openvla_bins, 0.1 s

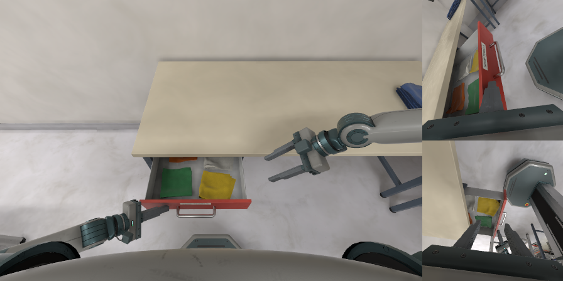R 207 96 605, -57 47 67, 0 82 -57, 69. L -192 286 734, 65 1 76, 0 100 -1, 0. Base. Head 0 55. Camera 1510, 0 -57 -82

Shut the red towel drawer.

128 128 128 128 128 128 137 128 121 133 128 128 128 1 128 128 128 128 128
